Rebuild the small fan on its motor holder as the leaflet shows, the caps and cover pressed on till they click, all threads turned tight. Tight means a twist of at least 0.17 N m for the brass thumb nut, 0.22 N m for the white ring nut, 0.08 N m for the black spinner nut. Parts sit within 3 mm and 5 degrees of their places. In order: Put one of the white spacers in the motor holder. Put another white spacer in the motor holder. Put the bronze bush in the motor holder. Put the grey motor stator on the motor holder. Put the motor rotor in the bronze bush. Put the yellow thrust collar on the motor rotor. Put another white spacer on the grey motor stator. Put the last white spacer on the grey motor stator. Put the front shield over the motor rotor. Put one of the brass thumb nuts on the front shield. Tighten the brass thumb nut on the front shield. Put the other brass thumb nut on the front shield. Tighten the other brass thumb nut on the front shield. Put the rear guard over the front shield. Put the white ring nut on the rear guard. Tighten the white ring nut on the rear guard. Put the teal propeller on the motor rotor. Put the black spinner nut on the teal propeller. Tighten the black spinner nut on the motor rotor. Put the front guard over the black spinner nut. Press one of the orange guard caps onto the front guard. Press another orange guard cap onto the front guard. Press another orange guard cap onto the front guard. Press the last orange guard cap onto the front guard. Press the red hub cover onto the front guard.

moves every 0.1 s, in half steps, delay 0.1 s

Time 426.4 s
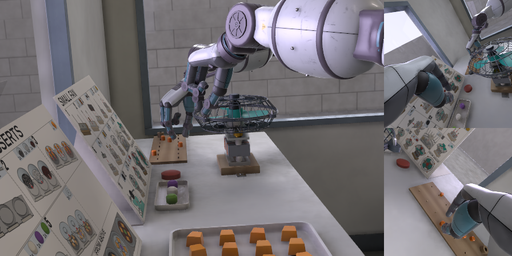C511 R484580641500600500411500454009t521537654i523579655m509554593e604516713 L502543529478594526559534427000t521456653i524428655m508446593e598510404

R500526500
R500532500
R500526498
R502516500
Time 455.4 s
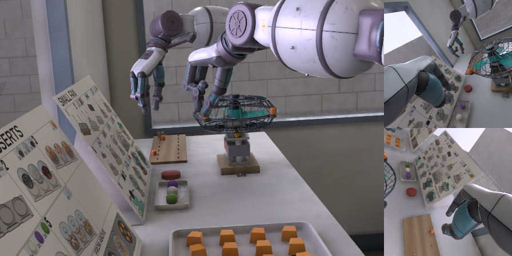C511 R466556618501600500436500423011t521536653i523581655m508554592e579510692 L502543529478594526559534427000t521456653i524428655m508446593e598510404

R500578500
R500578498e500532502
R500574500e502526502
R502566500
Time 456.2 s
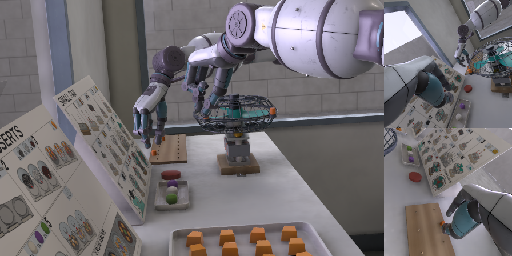C511 R465580618500600500437500423010t522537653i523581655m508554592e580522693 L502543529478594526559534427000t521456653i524428655m508446593e598510404

hold
R500514500
R500528500
R500534500
R500528500
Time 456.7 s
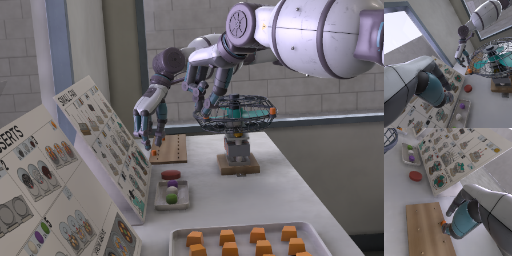C511 R466583618500600500437500423010t522537653i523581655m508554592e579524692 L502543529478594526559534427000t521456653i524428655m508446593e598510404

R500516500
hold
hold
hold
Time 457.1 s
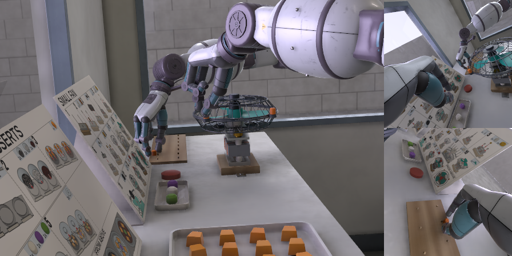C511 R466586618500600500437500423010t522537653i523581655m508554592e579525692 L502543529478594526559534427000t521456653i524428655m508446593e598510404

Ri500498500
Rt500503500i501494500
hold
Rt500503501i501494500
Rt500503500i501494500
Rt500504500
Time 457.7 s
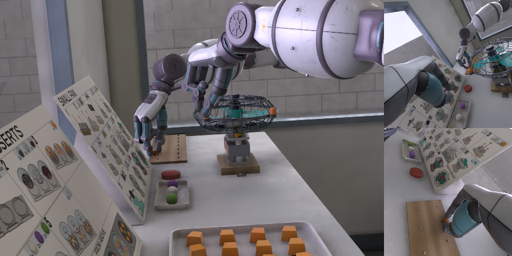C511 R466586618500600500437500423003t522540653i524573656m508554592e579525692 L502543529478594526559534427000t521456653i524428655m508446593e598510404

Rt499502500i500496500
Rt500504499i500496498m501500499
R500498500m501500497
R500488500t501506498i501494498m500500496
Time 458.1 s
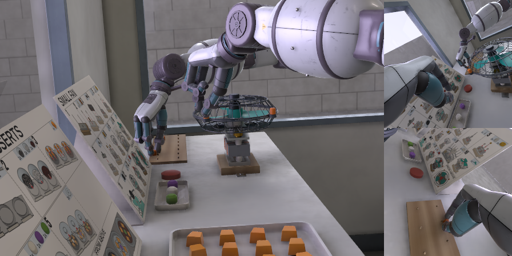C511 R466586618500600500437500423001t521541653i524572655m509554591e579525692 L502543529478594526559534427000t521456653i524428655m508446593e598510404

R500472498t501506499m500500496
R500458498m500500497e500476502
R500454500e498472500
R500468500
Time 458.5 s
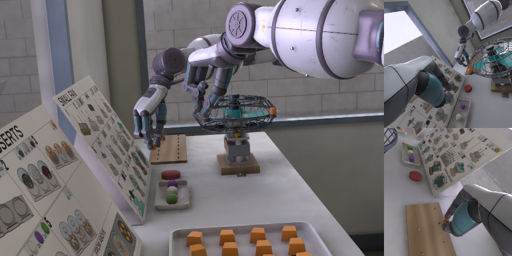C511 R465580618500600500437500423001t521541654i524571655m509554587e579523692 L502543529478594526559534427000t521456653i524428655m508446593e598510404

Rm500500498
hold
hold
hold
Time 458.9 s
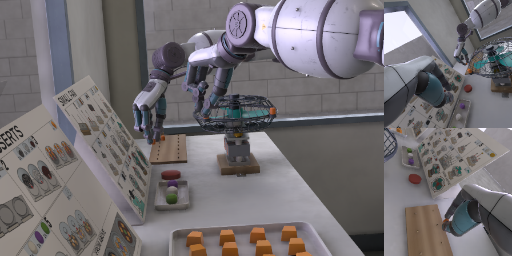C511 R465577618500600500437500423001t521541654i524571655m509554585e579521693 L502544529478594526559534427000t521456653i524428655m508446593e598510404

R513476494
R528452487
R549432475500502500500
R566432470e529464529
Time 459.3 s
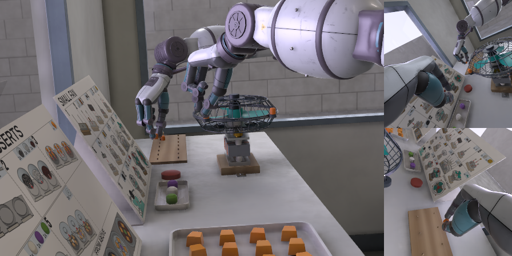C511 R471570616500600500436500423001t521541654i524571655m509554585e582517695 L502543529478594526559534427000t521456653i524428655m508446593e598510404

R577428464500502500500e536458532
R579428464
R577426462500502498500
R577432466500502498500
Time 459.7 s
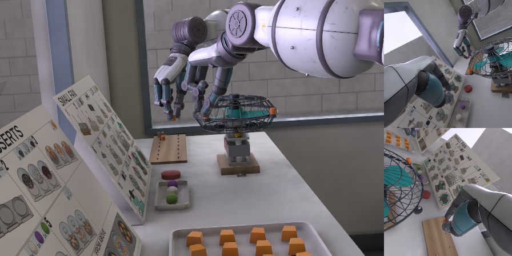C511 R486556609500600501435500424001t521541654i524571655m509554585e589510701 L502543529478594526559534427000t521456653i524428655m508446593e598510404

R575430465500502498500e528464520
R571438467500502498500e523466514
R556466472e518482513
R538498483e512496508
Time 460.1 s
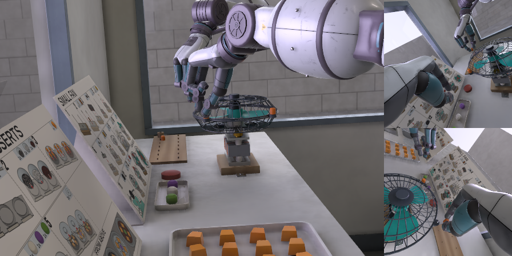C511 R499544603499600501434500425001t521541654i524571655m509554585e593505704 L502543529478594526559534427000t521456653i524428655m508446593e598510404

R517516493
R504506497
hold
hold
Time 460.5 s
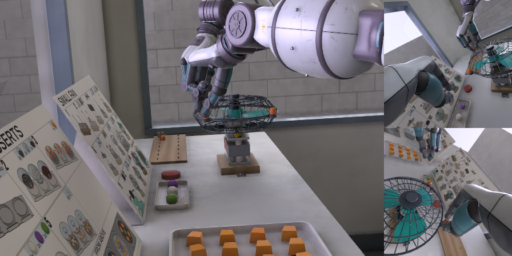C511 R502546602500600501434501425001t521541654i524571655m509554585e594504705 L502543529478594526559534427000t521456653i524428655m508446593e598510404

hold
R498504500
R498508500
R498510500
R500510500
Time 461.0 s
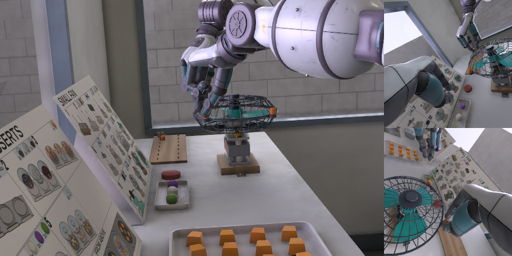C511 R502547602500600500434501425001t521541654i524571655m509554585e594505705 L502543529478594526559534427000t521456653i524428655m508446593e598510404

hold
hold
hold
R500506500
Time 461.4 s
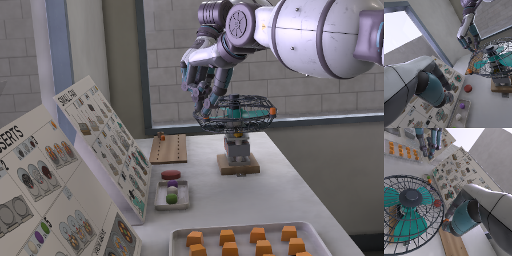C511 R502548602500600500434501425001t521541654i524571655m509554585e594505705 L502543529478594526559534427000t521456653i524428655m508446593e598510404

R500510500
R500508500500502500500
hold
hold
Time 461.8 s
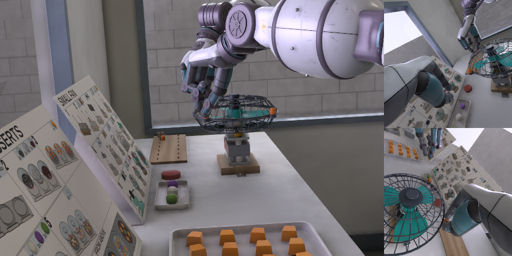C511 R502549602500600500434501425001t521541654i524571655m509554585e594506705 L502543529478594526559534427000t521456653i524428655m508446593e598510404

hold
Rt501504499i500496499
Rt500501500i500499500
Rt500499500i500501500
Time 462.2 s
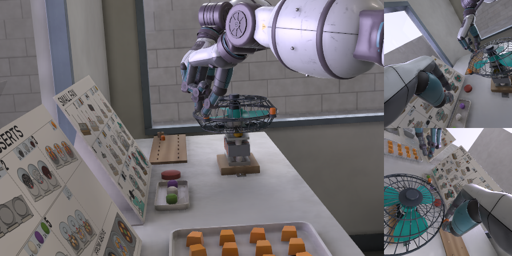C511 R502549602500600500434501425002t521541654i524572656m509554585e594506705 L502543529478594526559534427000t521456653i524428655m508446593e598510404

hold
Rt500499500
Rt500499500i500501500
Rt500497500i500503500
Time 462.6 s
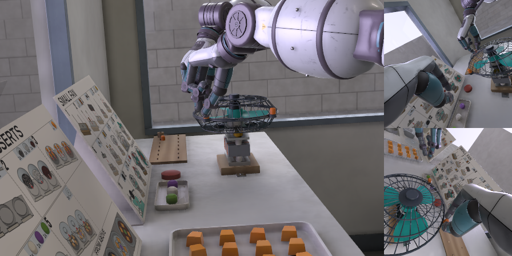C511 R502549602500600500434501425004t521539654i524573656m509554585e594506705 L502543529478594526559534427000t521456653i524428655m508446593e598510404

Rt500494499i499508499m500500502
Rt500496499i499506499m500500503
Rt500499500
R500498500m500500503
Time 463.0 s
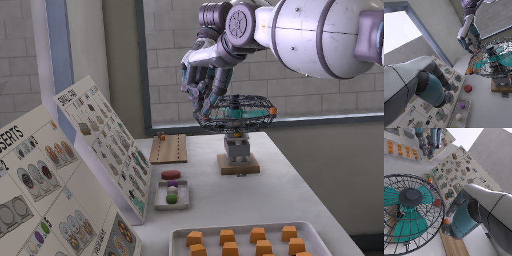C511 R502549602500600500434501425011t521535653i523579655m509554588e594506705 L502543529478594526559534427000t521456653i524428655m508446593e598510404

R500486500m500500503
R500474502t500501500
R500468502m500500503
R500474502
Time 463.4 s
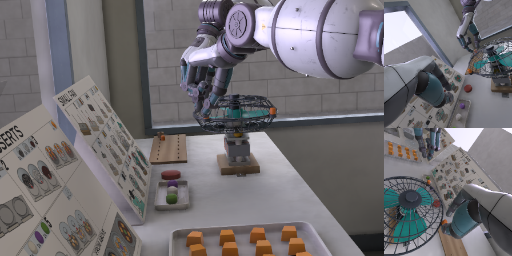C511 R502545602500600500434500425010t521536654i523580655m509554591e595505705 L502543529478594526559534427000t521456653i524428655m508446593e598510404

R500484500
hold
hold
hold
Rt500505499i500498500
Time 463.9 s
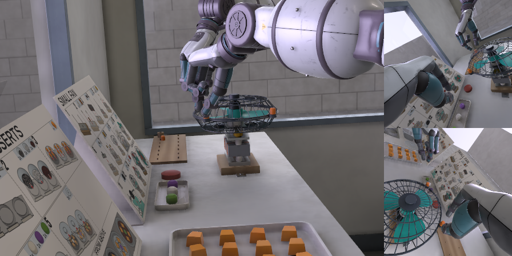C511 R502543602500600500434501425010t521536654i523580655m509554592e594504705 L502543529478594526559534427000t521456653i524428655m508446593e598510404

Rt500506500i500496501
Ri500496500
Rt500504500i500495500
Rt500505500i501494500
Rt500505500
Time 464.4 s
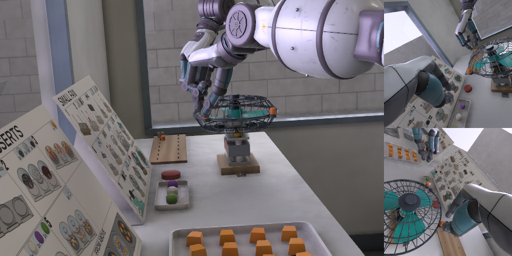C511 R502543602500600500434501425001t521543653i524575655m509554592e594504705 L502543529478594526559534427000t521456653i524428655m508446593e598510404

Rt500505500i501494500
Rt500505500i501494500
Rt500505500i500494500
Rt501506498i501493498
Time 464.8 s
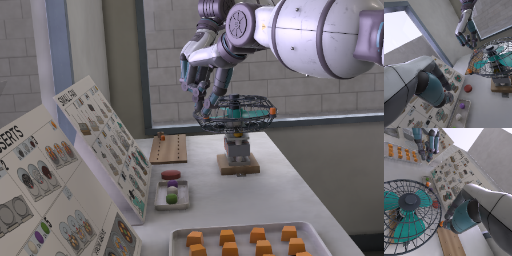C511 R502543602500600500434501425000t521548653i525569656m509554592e594504705 L502543529478594526559534427000t521456653i524428655m508446593e598510404

R500506500t501513496i502486495m500500497
R500516500t500505499i500497499
R500524500t500504499i500501500m500500498e505504505
R500524500t500503499i500503501m500500501
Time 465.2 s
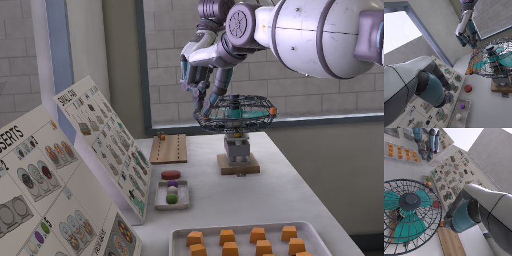C511 R502544602500600500434501425000t521548654i525563654m509554590e594505705 L502543529478594526559534427000t521456653i524428655m508446593e598510404

R500520502m500500502
R500516500t501511497i501493498
R500520502m500500499
Rm500500498
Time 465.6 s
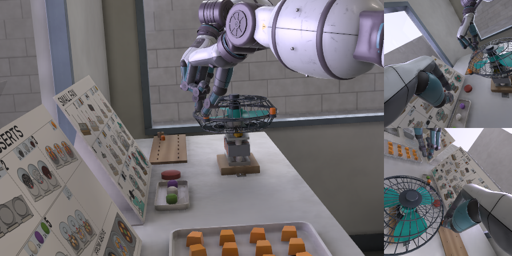C511 R502547602500600500434500425000t521549654i525564655m509554592e595506706 L503543529478594526559534427000t521456653i524428655m508446593e598511404

R498508500m500500497
R498492500
R498478500
R500468500t501503499i500499500
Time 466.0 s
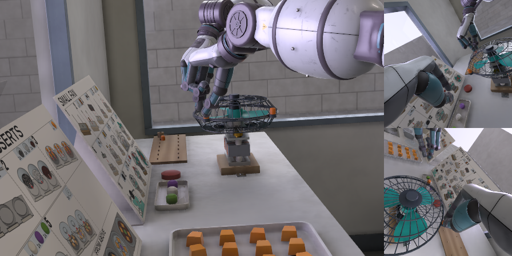C511 R502546602500600500434500425000t521549654i525564655m509554589e594505705 L502544529478594526559534427000t521456653i524428655m508446593e598511404

R502470500i500499500m500500502
Rm500500503
Rt501505499i500497499
Rt501510497i501491497m500501500
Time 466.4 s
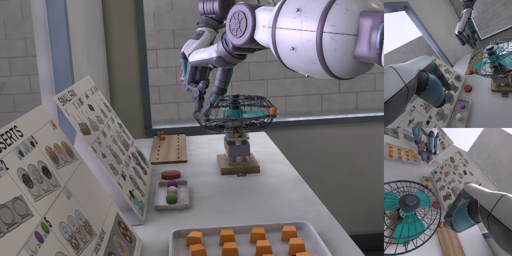C511 R503542602500600500434500425000t521549654i525566655m509554590e594504705 L502543529478594526559534427000t521456653i524428655m508446593e598511404

Rt502511497i502490497m500500497
Rm500500496
Rt501507498i501493498m500500496
Rt501501500i500501500
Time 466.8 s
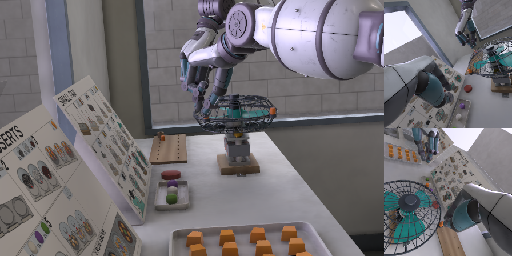C511 R502542602500600500434501425000t521550654i525565655m509554588e594504705 L502543529478594526559534427000t521456653i524428655m508446593e598511404

Rt501501499m500500501
Rt501501499m500500504
Rm500500505
hold
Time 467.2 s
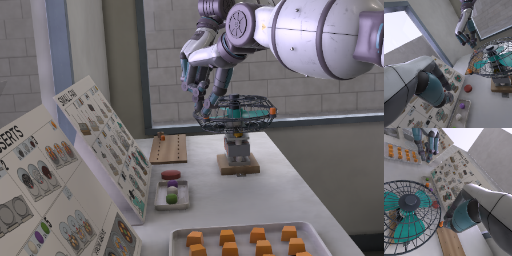C511 R502542602500600500434501425000t521548654i526564655m509554589e594504705 L502543529478594526559534427000t521456653i524428655m508446593e598511404

Rm500500502
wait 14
Rt500502499
hold
Rt500503499
Ri500502500
R497502505500504500500e507494505
R488512524500518500500t501499499i500507501e516494511
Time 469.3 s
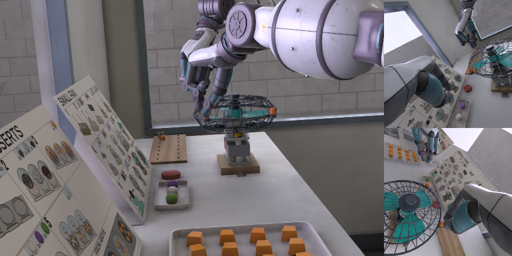C511 R502542602500600500434501425000t520547653i526563655m509554592e594504705 L502543529478594526559534427000t521456653i524428655m508446593e598511404

R478524546500536500500t500492500i498515502m500500501
R469538566500552500500t501488500i498519502
R463544577500562502500i497520501
R461548582500566502500i498512500e521506515
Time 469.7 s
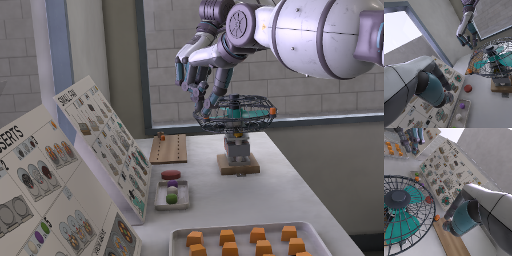C511 R497547612501600500416501445007t521538653i524577657m509554593e599504708 L502543529478594526559534427000t521456653i524428655m508446593e598510404

R461548582500566502500t500499500i500501498e514506510
R461546582502566502500e507504505
R461546580502566502500e498506498
R459544580502568502500 Le498498502
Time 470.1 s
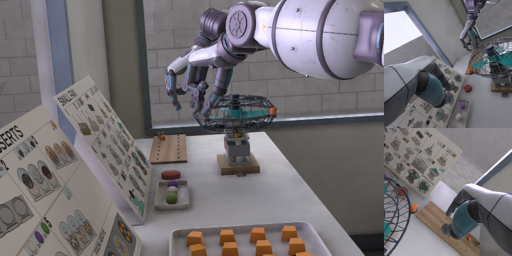C511 R491556626501600499402501482012t521535653i524581655m509554593e601505710 L502544529478594526559534427000t521456653i524428655m508446593e598511404

R459548582502568502500i499499500e484510491
R461552582504566501500t500501500e477510486
R459544580504566501500
R461546582502566502500
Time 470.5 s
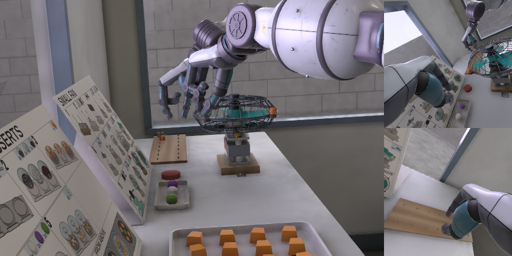C511 R482565642501600499404501528011t521536653i523580655m509554593e598507708 L502544529478594526559534427000t521456653i524428655m508446593e598510404

R461546582502566502500
R459546582502566502500e458512469
R462544574504562499500
R468534560504552499500
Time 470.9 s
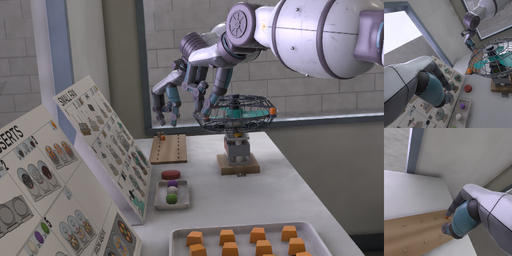C511 R474574658500600499426501567010t521536653i523580655m509554593e592511704 L502543529478594526559534427000t521456653i524428655m508446593e598510404

R479524544504538499500
R490514524502522502500
R495504509
hold
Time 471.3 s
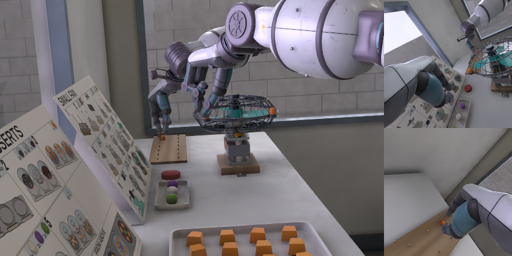C511 R469580667500600499448501585010t521536653i523580655m509554593e586513699 L502543529478594526559534427000t521456653i524428655m508446593e598510404

hold
R500502500
R500514500
R502528500
